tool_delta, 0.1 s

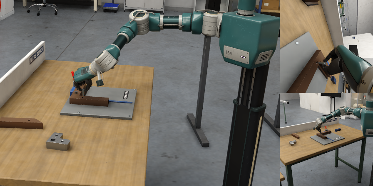R -227 705 1787, -3 84 54, -100 -1 -3, 2, tips 16 34 124, 16 57 125, 7 45 62, -10 43 56, -22 42 51. Base. Camera 793, 2 37 93, 100 -5 0

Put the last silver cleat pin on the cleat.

R503501502500499500498t500508498i501492497r500500500l501499500 B500500500
